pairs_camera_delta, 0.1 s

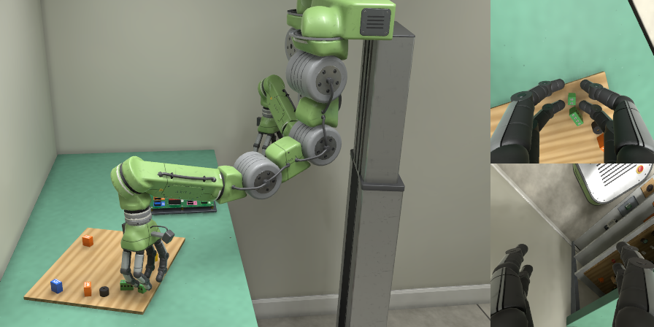R 87 -32 2160, -2 93 37, -54 30 -79, 126, tips 18 -74 147, 18 74 147, -18 74 147, -18 -74 147. L -227 269 1368, 8 95 32, -51 31 -80, 22, tips 18 19 146, 18 -19 146, -18 -19 146, -18 19 147. Base. Camera 805, 2 -93 -37

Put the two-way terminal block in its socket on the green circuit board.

R: position x=+0 y=+0 z=+0 | L: position x=-1 y=+13 z=+5 rotation rx=-0.1 ry=+0.0 rz=+0.1 grip=-6 thumb thumb_x=+0 thumb_y=-4 thumb_z=-1 index index_x=+0 index_y=+5 index_z=-1 middle middle_x=+0 middle_y=+6 middle_z=-2 ring ring_x=+0 ring_y=-6 ring_z=-2 | base forward=+0 left=+0 turn_left=+0.0
